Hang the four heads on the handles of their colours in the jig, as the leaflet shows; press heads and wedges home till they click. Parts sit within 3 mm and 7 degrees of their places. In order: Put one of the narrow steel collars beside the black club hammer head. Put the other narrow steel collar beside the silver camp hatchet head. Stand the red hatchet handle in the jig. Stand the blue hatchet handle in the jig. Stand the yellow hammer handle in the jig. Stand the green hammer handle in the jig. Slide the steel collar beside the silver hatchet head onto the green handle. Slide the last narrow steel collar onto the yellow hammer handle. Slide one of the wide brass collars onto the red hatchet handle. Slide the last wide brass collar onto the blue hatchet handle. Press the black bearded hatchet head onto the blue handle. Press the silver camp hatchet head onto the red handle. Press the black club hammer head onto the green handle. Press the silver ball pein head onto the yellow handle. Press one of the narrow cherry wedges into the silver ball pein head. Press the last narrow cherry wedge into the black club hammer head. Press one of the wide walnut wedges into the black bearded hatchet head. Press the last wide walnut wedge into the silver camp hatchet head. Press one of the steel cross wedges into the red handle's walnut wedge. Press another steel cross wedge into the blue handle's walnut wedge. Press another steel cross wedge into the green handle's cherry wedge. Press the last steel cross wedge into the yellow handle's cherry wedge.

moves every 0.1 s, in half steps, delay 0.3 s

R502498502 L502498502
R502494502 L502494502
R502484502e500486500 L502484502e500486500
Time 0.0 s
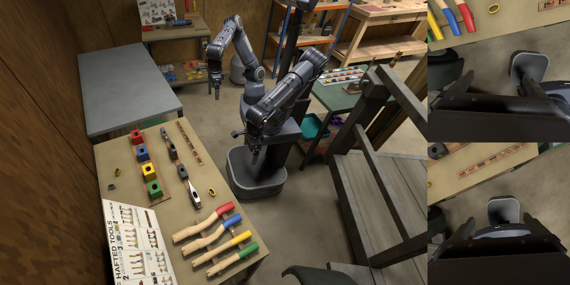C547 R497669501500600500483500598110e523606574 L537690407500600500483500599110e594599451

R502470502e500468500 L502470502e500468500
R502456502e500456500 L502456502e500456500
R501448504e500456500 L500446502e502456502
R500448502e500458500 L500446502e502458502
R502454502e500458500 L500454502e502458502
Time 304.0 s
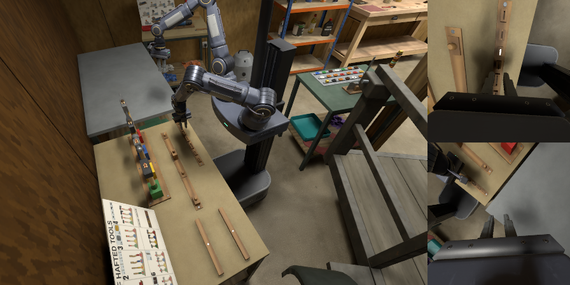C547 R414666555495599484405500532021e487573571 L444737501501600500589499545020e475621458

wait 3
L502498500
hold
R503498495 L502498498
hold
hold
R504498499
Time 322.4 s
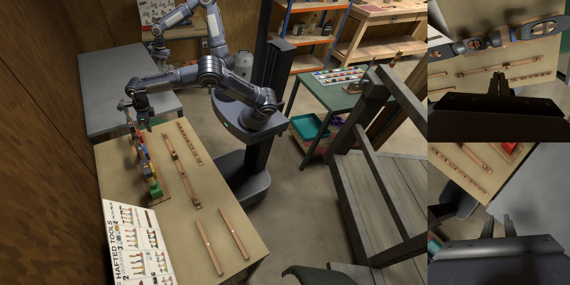C547 R414666555495599484405500532021e487572571 L415674431500600500477500597002e491597427

L487484470500478502500
L490490479500486500500
L496496490500494500500
L501498496
hold
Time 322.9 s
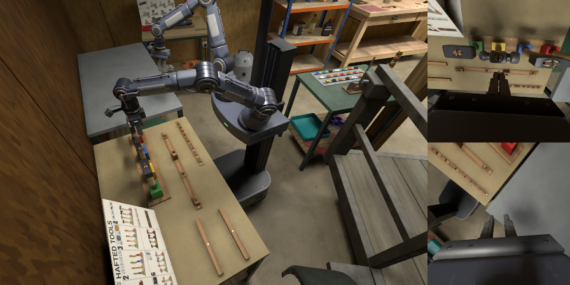C547 R414666555495599484405500532021e487572571 L410669421500600500456500590002e488602426

hold
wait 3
L488500492
L473504486
L473514484
L482518489
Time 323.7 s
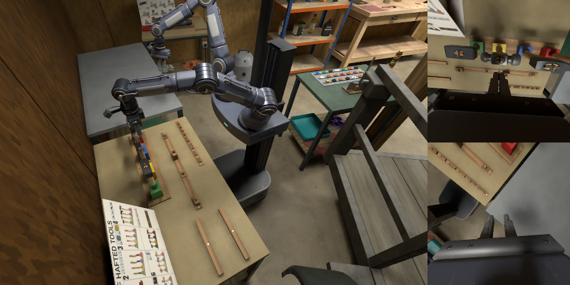C547 R414666555495599484405500532021e487572571 L409669421500600500455500589002e487603426

L493516493
L500514498
L502512500500500500500
L504512499
L504508499
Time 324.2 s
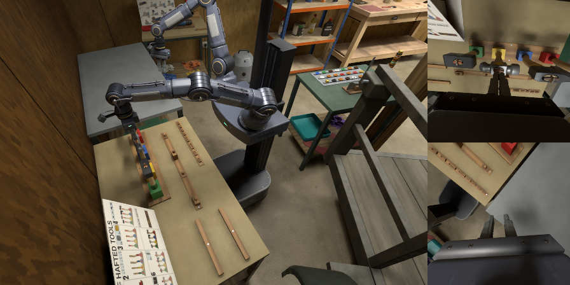C547 R414666555495599484405500532021e487572571 L403672418500600500455500589002e482611427

hold
hold
hold
hold
hold
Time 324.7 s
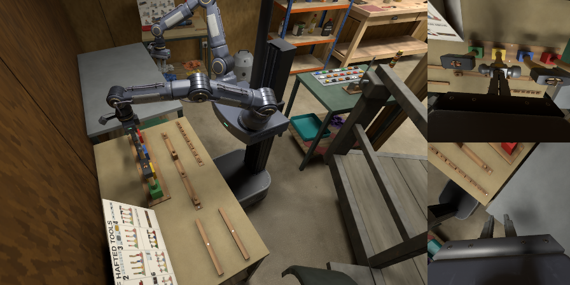C547 R414666555495599484405500532021e487572571 L403675418500600500455500589002e481612427

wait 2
L504502499
L504506499
L504508497
L504510497
L504510499
L504510499
L504512499
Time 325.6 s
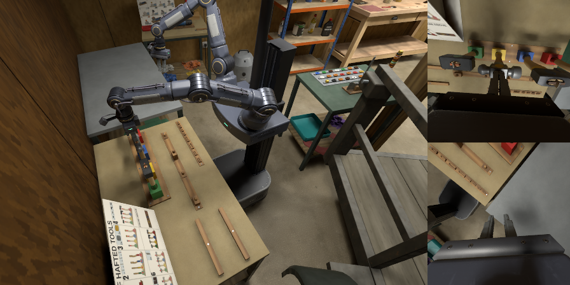C547 R414666555495599484405500532021e487572571 L403676418500600500455500589002e481612427

L504516499
L504522499
L504526499
L506530499
L506534499
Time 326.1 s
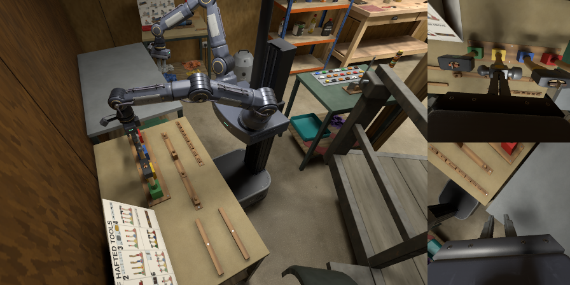C547 R414666555494599484405500532021e487572571 L403677418499600500455500589002e481612426

L506536499
L504498499500500498500
hold
hold
hold
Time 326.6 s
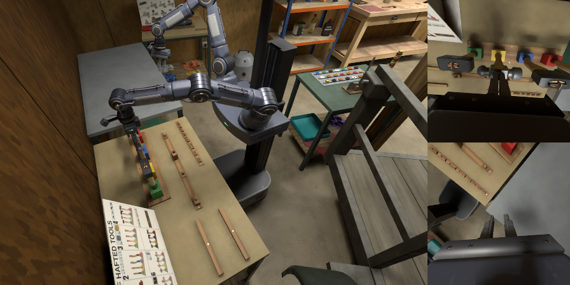C547 R414666555495599484405500532021e487573571 L403678418499600500455500589002e481612427

hold
hold
L504498499502500500519
hold
hold
L504496499500500498500
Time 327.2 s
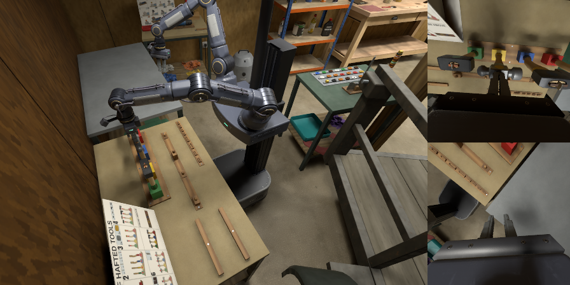C547 R414666555495599484405500532021e487572571 L403678418500600500455500589002e482612426

hold
L504500499
hold
hold
hold
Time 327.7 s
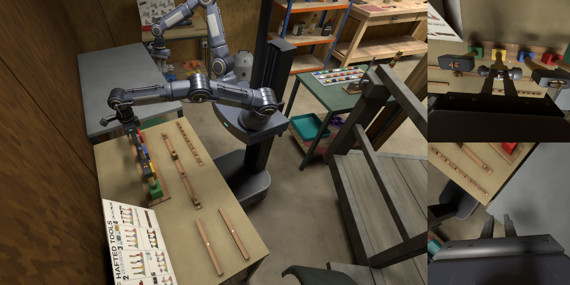C547 R414666555495599484405500532021e487572571 L403677418501600500455500589021e481613427

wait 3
L504500499
hold
hold
L504484499500500500540
L506468499500500500540
L516448501500500502540
L533440504500500502540
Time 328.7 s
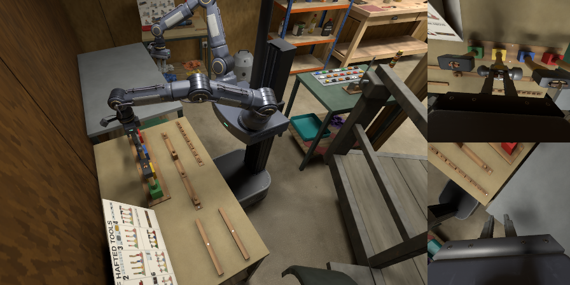C547 R414666555495599484405500532021e487572571 L404677418501600500455500589021e481612427

L562450508500500500540
L587464510500500500540
L599476511500500500530
L599484511
L602488513
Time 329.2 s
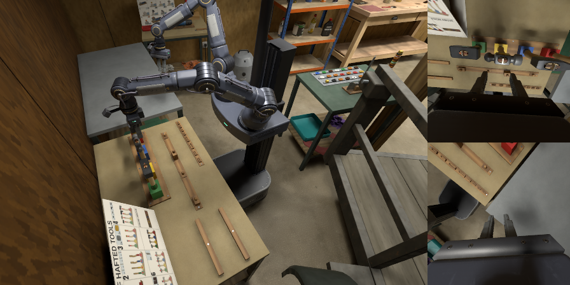C547 R414666555495599484405500532021e487572571 L415665419500600500455500589064e493595424

L597488512502500498500
L587488512
L575490510
L556492507
L537494504
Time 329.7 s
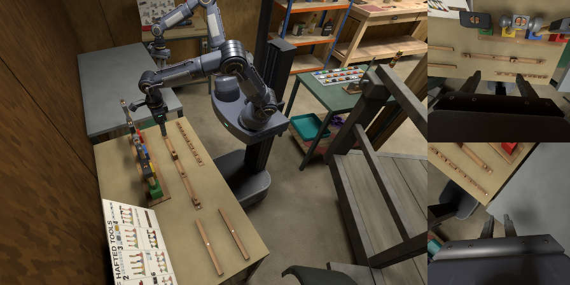C547 R414665555495599484405500532021e487572571 L440661422500600500455500589079e515578422

L518498501
L508498501
hold
hold
hold
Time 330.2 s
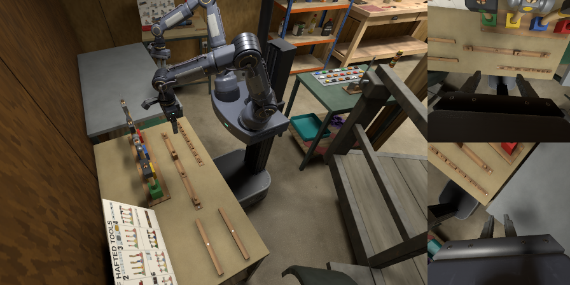C547 R414665555495599484405500532021e487572571 L448660423500600500455500589079e522575422

hold
L502500500
hold
hold
hold
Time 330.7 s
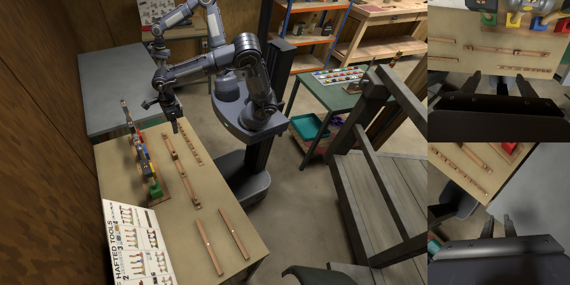C547 R414666555495599484405500532021e487572571 L448660423501600500455500589079e522575422

hold
hold
hold
hold
hold
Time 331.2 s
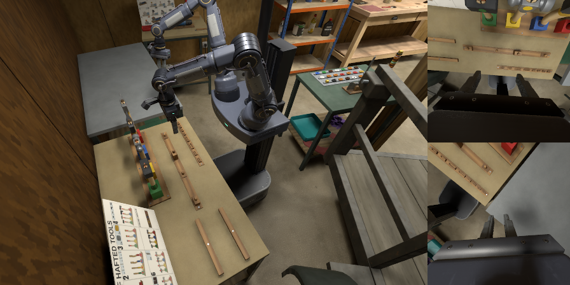C547 R414666555495599484405500532021e487572571 L448660423501600500455500589079e522575422

done
